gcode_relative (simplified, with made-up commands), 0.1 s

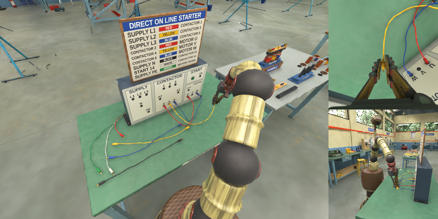R 566 -509 104, 23 3 -97, 60 78 17, 12. Base. Head -25 46. Camera 49 151 803, 62 -30 -72, -43 -90 0

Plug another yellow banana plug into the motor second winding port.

G91 G1 X8.1 Y10.0 Z5.2 A1.2 B-0.8 C7.3 S6.6
